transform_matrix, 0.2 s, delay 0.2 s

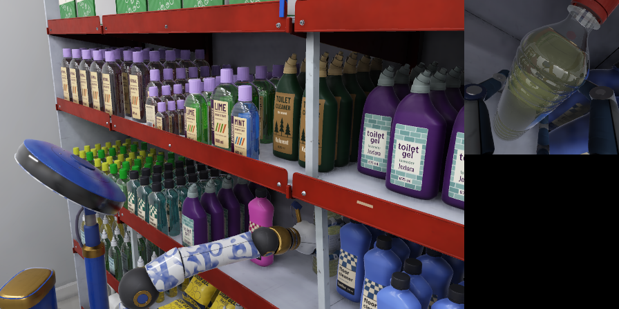R 577 325 129, 75 63 -20, 64 -77 0, 93, tips 0 -62 147, 39 28 147, -44 31 148. Camera 420 -860 696, -10 96 -27, 99 10 -1
matrix: 0.153 0.642 0.751 0.577 0.123 -0.766 0.630 0.325 0.980 -0.004 -0.197 0.129; gripper: 0.093; thumb: 0.000 -0.062 0.147; index: 0.039 0.028 0.147; middle: -0.044 0.031 0.148

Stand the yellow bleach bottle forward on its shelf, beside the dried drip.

matrix: 0.148 0.643 0.752 0.573 0.123 -0.766 0.631 0.322 0.981 -0.001 -0.192 0.148; gripper: 0.075; thumb: 0.000 -0.039 0.145; index: 0.029 0.005 0.143; middle: -0.035 0.013 0.146
